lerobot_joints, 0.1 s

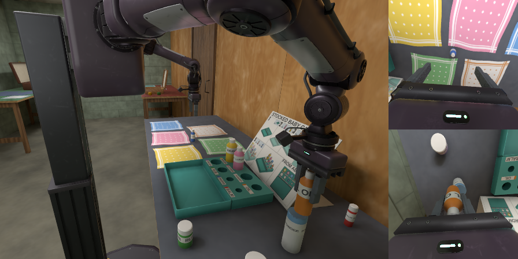R joints 91 77 -110 93 -72 -1 116, 426 -459 203, 0 0 -100, 18 98 0, 37. L joints 95 53 -118 74 -67 9 102, 532 399 202, 0 0 -100, 19 98 0, 110. Torso joints 863. Base. Camera 2 -699 493, 42 85 -32, 90 -44 1
{"right_j1.pos": 91.3, "right_j2.pos": 77.0, "right_j3.pos": -109.7, "right_j4.pos": 92.9, "right_j5.pos": -71.7, "right_j6.pos": -0.9, "right_j7.pos": 116.1, "right_grip.pos": 34, "left_j1.pos": 95.0, "left_j2.pos": 53.0, "left_j3.pos": -118.1, "left_j4.pos": 74.2, "left_j5.pos": -67.3, "left_j6.pos": 9.4, "left_j7.pos": 101.6, "left_grip.pos": 100, "t1.pos": 862.6, "forward.pos": 0.0, "left.pos": 0.0, "turn_left.pos": 0.0}

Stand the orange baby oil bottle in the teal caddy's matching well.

{"right_j1.pos": 90.2, "right_j2.pos": 71.8, "right_j3.pos": -108.1, "right_j4.pos": 95.1, "right_j5.pos": -72.0, "right_j6.pos": -1.6, "right_j7.pos": 123.4, "right_grip.pos": 29, "left_j1.pos": 95.0, "left_j2.pos": 53.1, "left_j3.pos": -118.0, "left_j4.pos": 74.3, "left_j5.pos": -67.3, "left_j6.pos": 9.3, "left_j7.pos": 101.6, "left_grip.pos": 100, "t1.pos": 863.0, "forward.pos": 0.0, "left.pos": 0.0, "turn_left.pos": 0.0}
